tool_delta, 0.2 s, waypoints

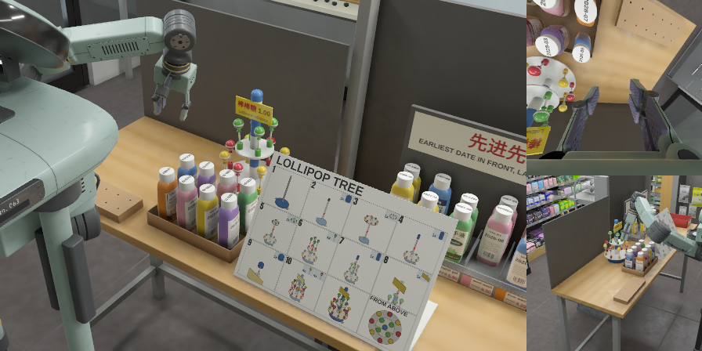R -197 676 1302, -15 93 33, -94 -24 25, 50. Base. Camera 946, 2 55 83, 100 -4 0

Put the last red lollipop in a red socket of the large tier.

done
